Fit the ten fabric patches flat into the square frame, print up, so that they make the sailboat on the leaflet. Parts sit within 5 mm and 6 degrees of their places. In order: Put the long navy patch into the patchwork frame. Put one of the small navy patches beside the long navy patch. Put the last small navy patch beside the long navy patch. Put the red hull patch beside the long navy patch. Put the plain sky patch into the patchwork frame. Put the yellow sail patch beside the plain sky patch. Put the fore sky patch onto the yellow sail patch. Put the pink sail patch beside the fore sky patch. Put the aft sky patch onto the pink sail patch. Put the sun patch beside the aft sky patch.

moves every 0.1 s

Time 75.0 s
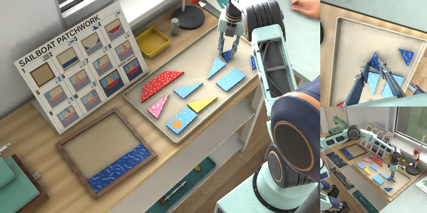C556 R563786505499600500595501470032e562675427

R499489499
R493488493501497500500
R485492485500493500500
R475494475500490500500
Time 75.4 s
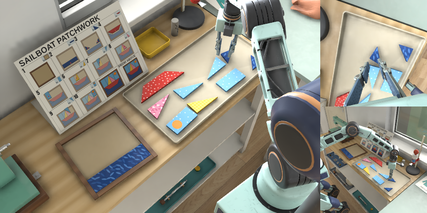C556 R560782501499600501597501474032e560669425

R467494466500487500500
R459493458500483500500
R454493453500481500500
R452494450499480500500
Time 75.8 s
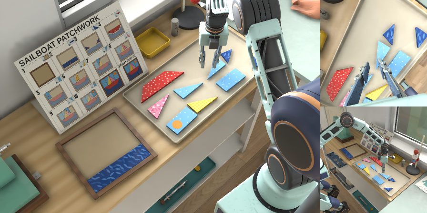C556 R543780484499600502600501498032e553656415

R452495450499480500500
R452496451499480500500
R452496450499480499500
R453497451499480499500
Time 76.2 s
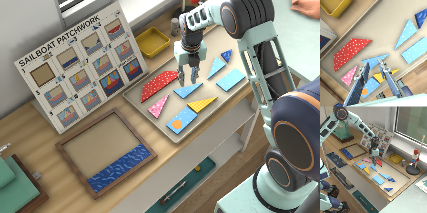C556 R519778460500600501595500531032e544646404

R453498451499481500500
R452498450499480501500
R452499450500480500500
R453500452500481500500
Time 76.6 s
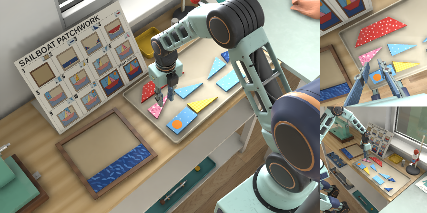C556 R501777442499600501584500555032e536642393

R452501452499481500500
R452501451499480500500
R452502451500480500500
R453503451500480500500
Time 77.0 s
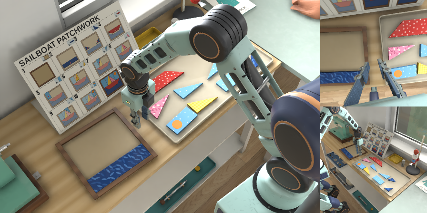C556 R477778418500600501561500579032e527642385

R452504450500480500500
R452505451500481500500
R452505451500481501500
R452505451499480501500
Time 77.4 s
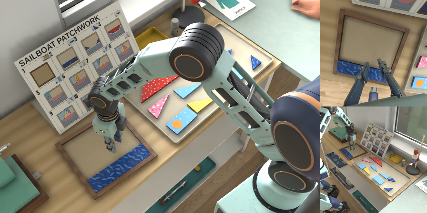C556 R459780399500600501538499592032e516647376

R454505454499481500500
R460505459500484500500
R468505466500488501500
R479503477500493501500
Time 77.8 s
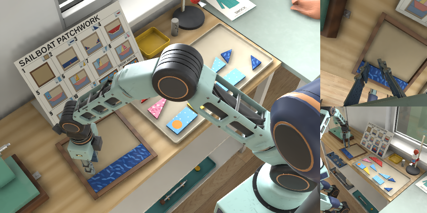C556 R440782380500600500514500599032e506654369

R487502487500497501500
R492501493
R496500497
hold
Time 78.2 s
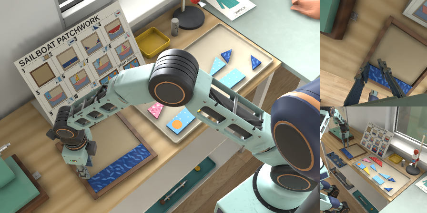C556 R437782377499600501512499599032e504656367

hold
hold
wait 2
R507495507500502500517
R515490515500506500500
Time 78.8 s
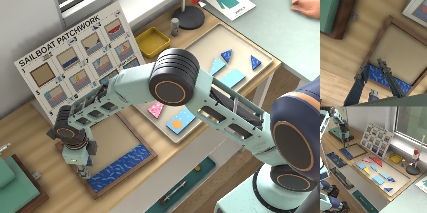C556 R438782378499600501514500599034e505655368

R525486526500511500500
R533486535500514500500
R540489542499517500500
R545492546499519500500
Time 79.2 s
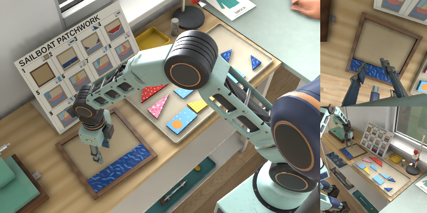C556 R449776390499600501529500596049e514647373

R547494549500520499500
R547495549500520499500
R546496547500520499500
R547497549500520500500
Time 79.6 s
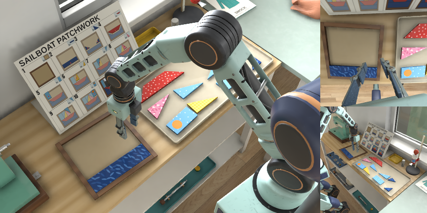C556 R472774413499600500560500580049e525641380

R548497550500520500500
R546498548500520499500
R546499547500520499500
R546499547500520500500
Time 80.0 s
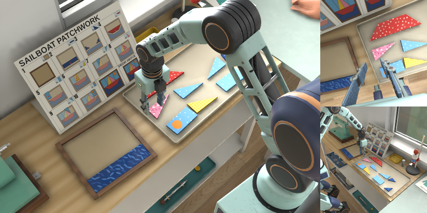C556 R493773434499600500581501559049e534640389

R547500550500520500500
R545501548500519500500
R547502549500520499500
R547503548500520499500
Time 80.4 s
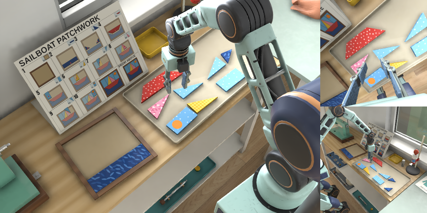C556 R514773455499600500595501532049e542643398

R547503549501520500500
R546504548501520500500
R547504549501520500500
R546505549500520500500
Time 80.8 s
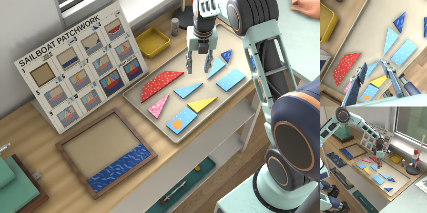C556 R532774474499600500600501505049e549650409

R547506549500520500500
R545506547501519500500
R539505541501516500500
R531504532501511500500
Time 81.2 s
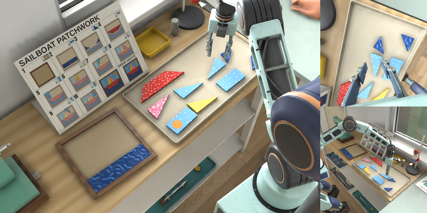C556 R554777496499600500596501474049e557663421

R522503522501507499500
R514502515501504499500
R506501508501501500500
R502500504
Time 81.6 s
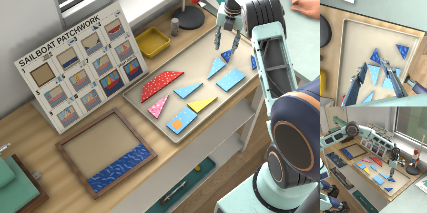C556 R561778503499600500594501467049e560669425

hold
R500500500
hold
hold
hold
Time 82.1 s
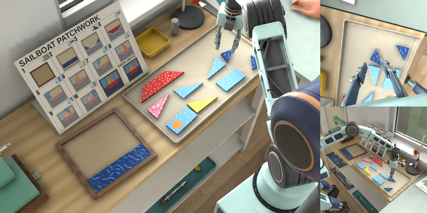C556 R561778504499600501595501467049e561669425

R503508502500498500500
R506515504500497500500
R506519503
R502516501
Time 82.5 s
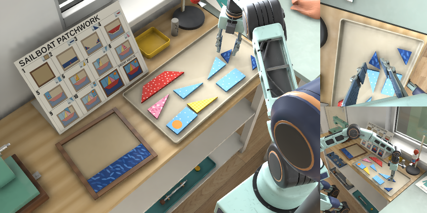C556 R563784505499600500595501470049e562673426

R500512500
R500508500500500500483
R500504500
hold
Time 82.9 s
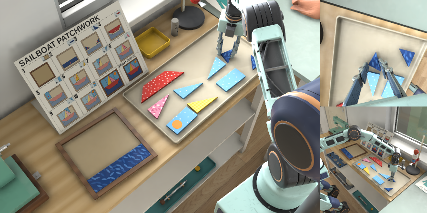C556 R563787505499600500595501470039e562675427

hold
hold
hold
R500499500500500500494
R500493500
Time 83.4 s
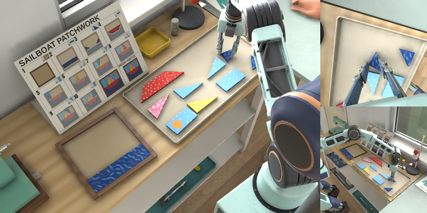C556 R563787505499600500595501470036e562675427

R499487499500499500500
R493489493500497500500
R485493484500494500500
R475494474500490500500
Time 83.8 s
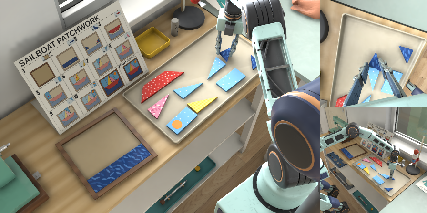C556 R560782502499600501597501474036e560669425

R467493466500486500500
R459493458500483499500
R454494453499481499500
R452495450499480500500
